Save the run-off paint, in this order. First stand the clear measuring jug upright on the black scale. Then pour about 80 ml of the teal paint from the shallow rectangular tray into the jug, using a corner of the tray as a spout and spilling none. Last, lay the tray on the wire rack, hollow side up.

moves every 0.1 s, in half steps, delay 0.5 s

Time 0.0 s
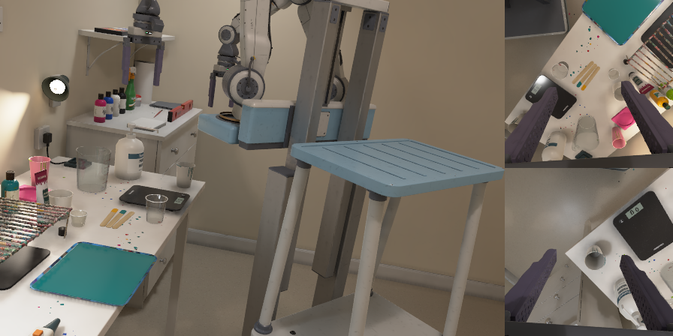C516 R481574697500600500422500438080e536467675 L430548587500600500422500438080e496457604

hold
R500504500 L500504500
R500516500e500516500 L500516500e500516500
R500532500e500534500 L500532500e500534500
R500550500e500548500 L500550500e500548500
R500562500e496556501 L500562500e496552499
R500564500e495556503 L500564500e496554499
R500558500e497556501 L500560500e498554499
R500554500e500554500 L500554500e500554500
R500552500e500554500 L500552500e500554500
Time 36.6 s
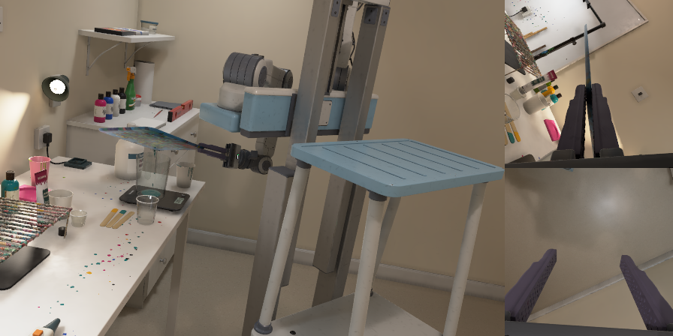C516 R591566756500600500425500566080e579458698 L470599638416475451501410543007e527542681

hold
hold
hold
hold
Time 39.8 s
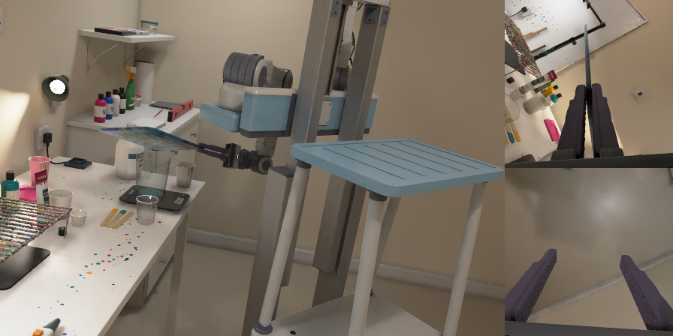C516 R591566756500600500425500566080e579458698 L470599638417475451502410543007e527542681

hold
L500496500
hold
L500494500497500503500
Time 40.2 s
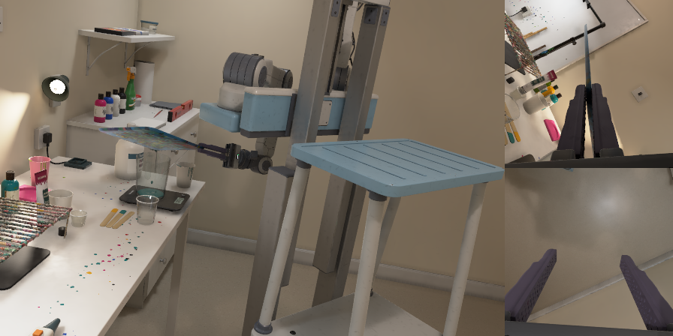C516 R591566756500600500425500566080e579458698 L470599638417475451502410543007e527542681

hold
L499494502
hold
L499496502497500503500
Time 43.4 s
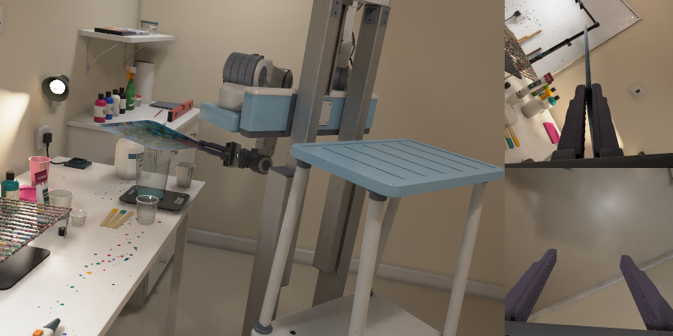C516 R591566756500600500425500566080e579458698 L470597639416473452501412548007e527542681

hold
L500496500
hold
L499496502
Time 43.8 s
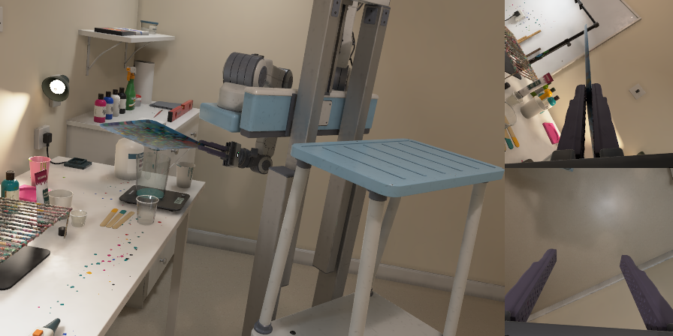C516 R591566756500600500425500566080e579458698 L470596639417472452502412548007e527542681

hold
L500496500
L500496500497500503500
hold
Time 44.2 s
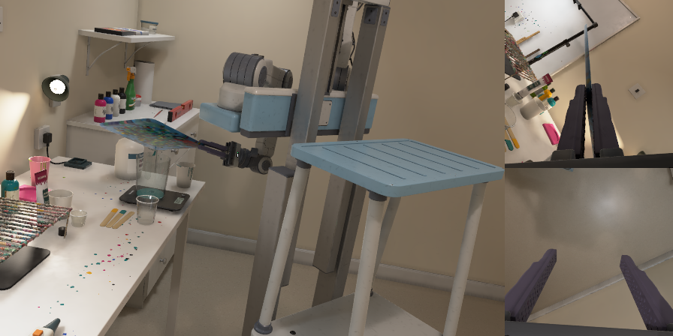C516 R591566756500600500425500566080e579458698 L470596639417472453502413549007e527542681

L500496500
hold
L500496500
hold
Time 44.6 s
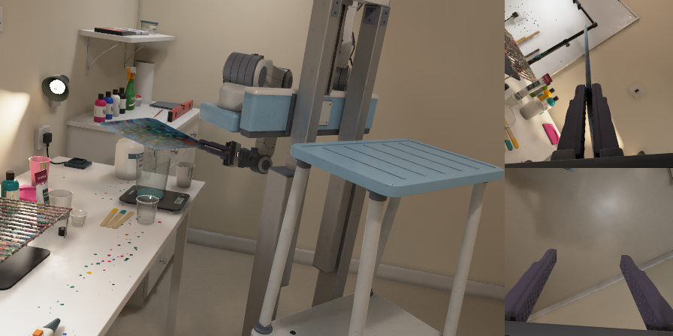C516 R591566756500600500425500566080e579458698 L470596640417472453502413549007e527541681

hold
hold
hold
hold
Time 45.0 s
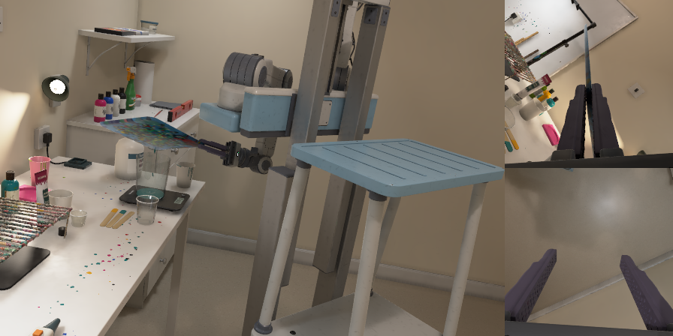C516 R591566756500600500425500566080e579458698 L470596640417471453502414550007e527542681

hold
hold
hold
hold
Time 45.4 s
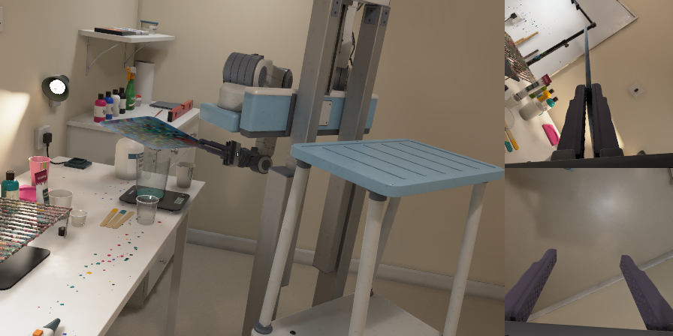C516 R591566756500600500425500566080e579458698 L470595640417471453502414550007e527541681

hold
hold
hold
L500496500497500501500
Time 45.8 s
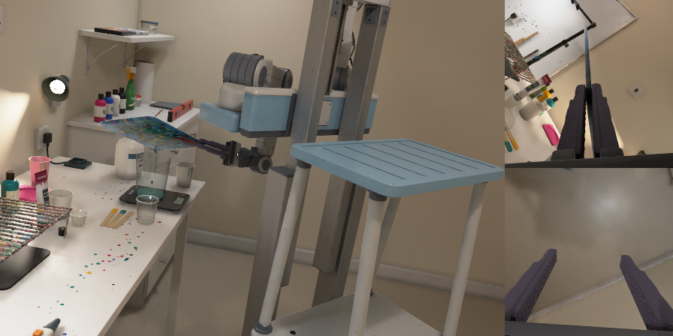C516 R591566756500600500425500566080e579458698 L470595640417471453502414550007e527541681

hold
L501496503497500503500
hold
L499496502
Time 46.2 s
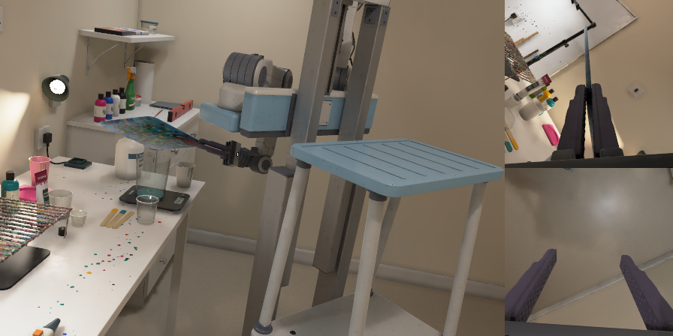C516 R591566756500600500425500566080e579458698 L470595640417471453502414550007e527541681

hold
L500496500497500503500
L500496500
hold
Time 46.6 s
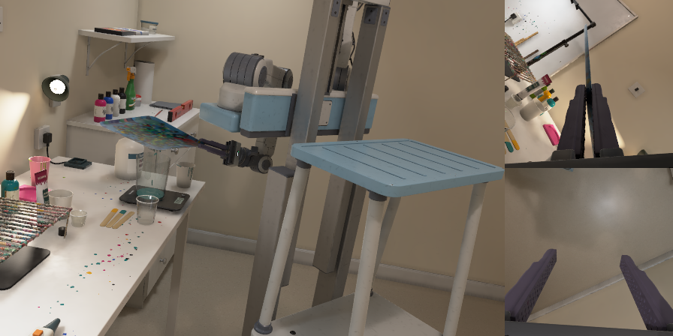C516 R591566756500600500425500566080e579458698 L470595640416471453501414551007e527541681

L500496500
L499496502497500501500
hold
L499496502497500503500
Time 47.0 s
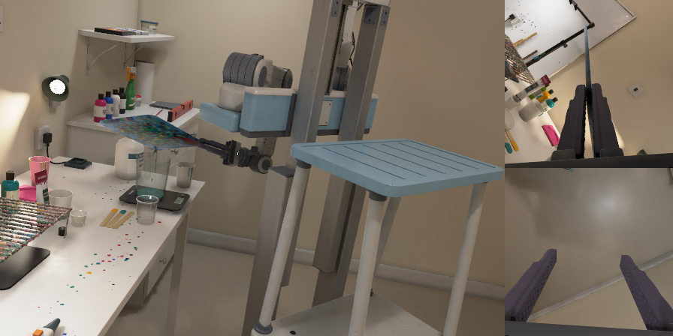C516 R591566756500600500425500566080e579458698 L470595640417470454502415552007e527541681

hold
L500496500
L502496501
L502494501497500503500
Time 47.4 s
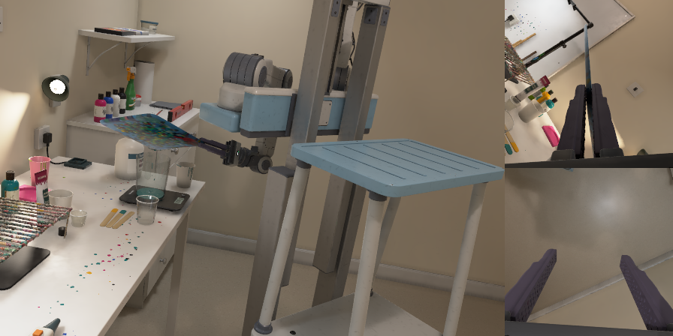C516 R591566756500600500425500566080e579458698 L470595640417470454501415553007e527541681

hold
hold
L500496500
hold
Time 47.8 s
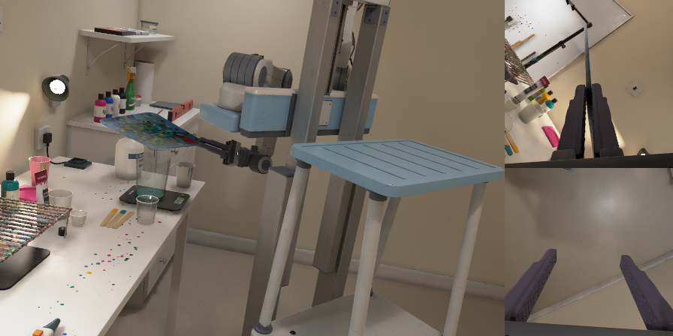C516 R591566756500600500425500566080e579458698 L470594641417469454502416554007e527542681

hold
hold
hold
L500498500
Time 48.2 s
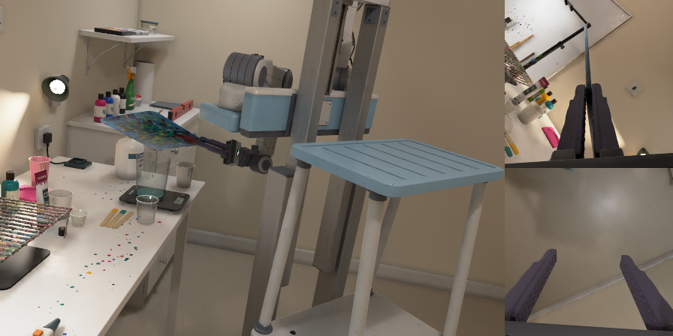C516 R591566756500600500425500566080e579458698 L470594641417469455502417555007e527541681

L500498500499500502500
hold
hold
hold
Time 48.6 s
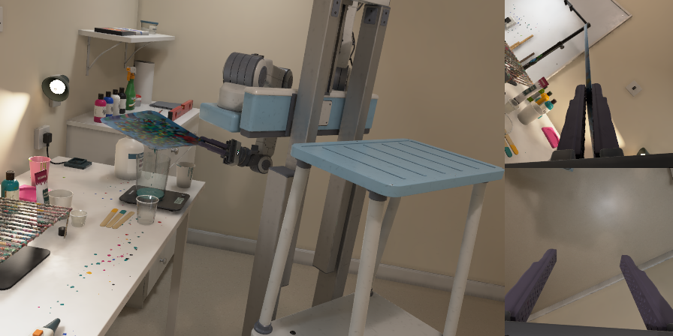C516 R591566756500600500425500566080e579458698 L470594641417468455502417555007e527541681

hold
hold
hold
L500498500499500504500
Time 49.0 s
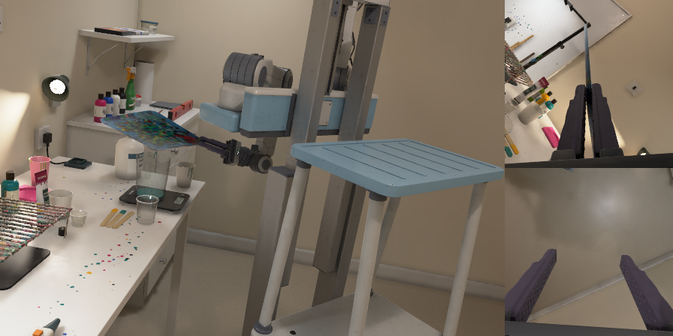C516 R591566756500600500425500566080e579458698 L470594641416469455501417555007e527541681

hold
L499496502497500503500
hold
hold
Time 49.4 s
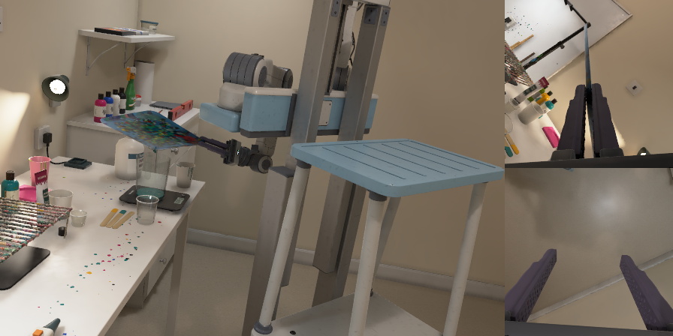C516 R591566756500600500425500566080e579458698 L470594641416469455501417555007e527541681

L500496500
L500496500
L500496500497500503500
L500496500
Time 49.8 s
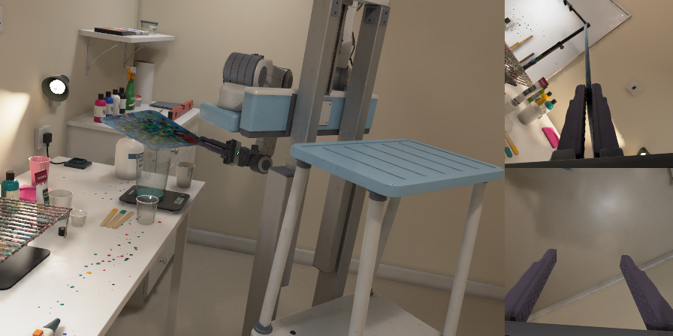C516 R591566756500600500425500566080e579458698 L470593641417468455501417556007e527541681

L500496500
L499496502
L499496502497500501500
hold
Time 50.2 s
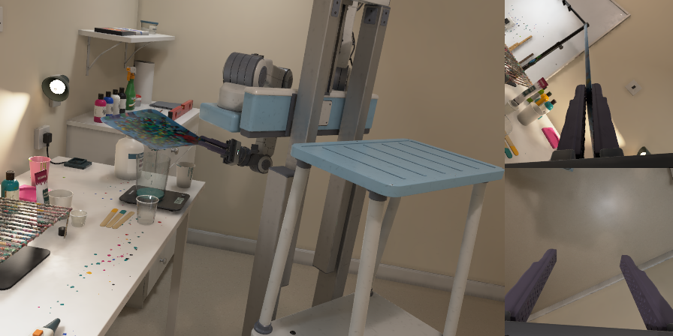C516 R591566756500600500425500566080e579458698 L470593641417468455501417556007e527541681

L500496500
L502496501499500504500
hold
L500496500497500503500
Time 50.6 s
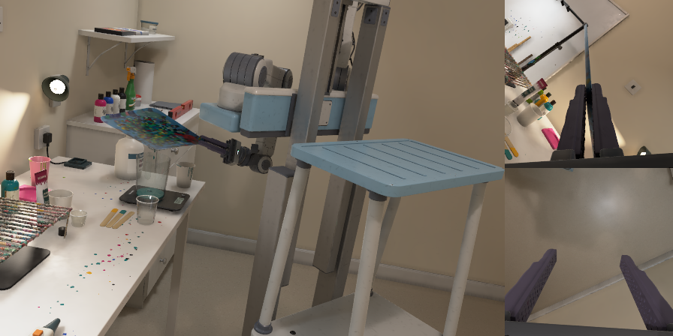C516 R591566756500600500425500566080e579458698 L470593641417467456502418558007e527541681

L500496500
hold
L499496502
L499496502499500504500
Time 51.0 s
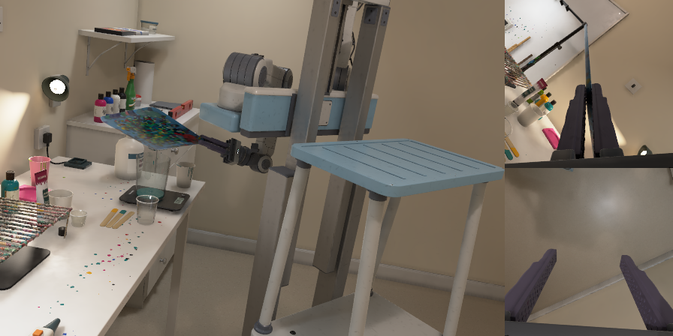C516 R591566756500600500425500566080e579458698 L470593642416467456501419558007e527541681

L500496500
hold
hold
hold
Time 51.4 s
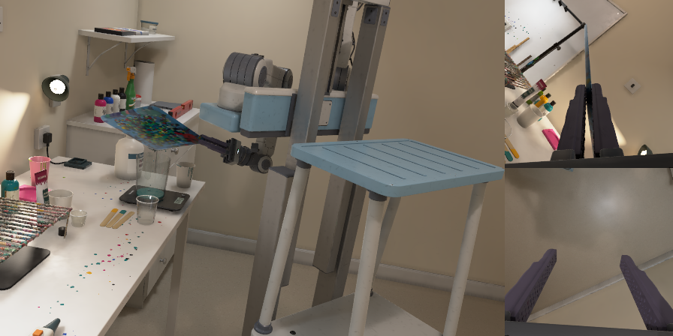C516 R591566756500600500425500566080e579458698 L470592642416467456501420559007e527541681

hold
hold
hold
hold
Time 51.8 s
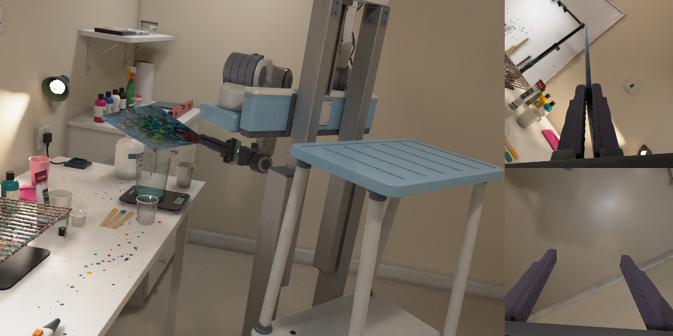C516 R591566756500600500425500566080e579458698 L470592642417466457501420560007e527541681

hold
hold
hold
hold
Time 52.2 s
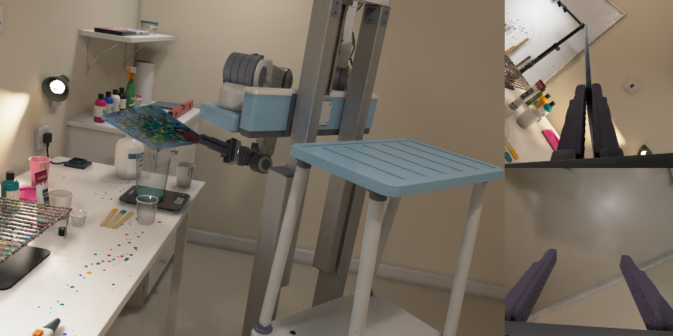C516 R591566756500600500425500566080e579458698 L470592642417466457501420560007e527541681

hold
L500498500
hold
hold
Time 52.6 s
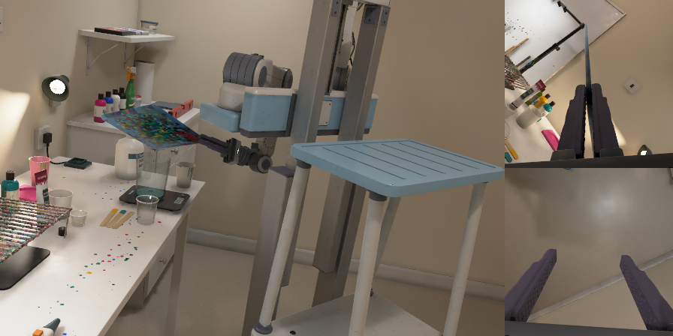C516 R591566756500600500425500566080e579458698 L470592642417466457501420560007e527541681

L500496500497500501500
hold
hold
L499498502499500504500
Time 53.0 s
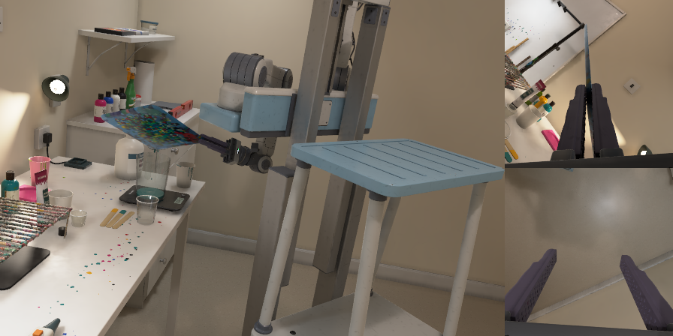C516 R591566756500600500425500566080e579458698 L470592642417466457501420560007e527541681

hold
hold
L502496501
hold
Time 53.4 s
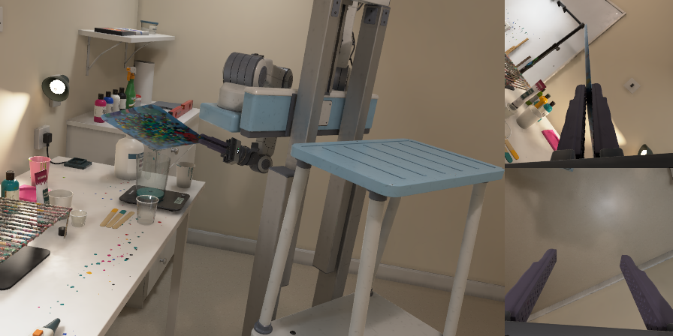C516 R591566756500600500425500566080e579458698 L470592642416466457501420560007e527541681

L502496501497500501500
hold
hold
L500498500499500504500
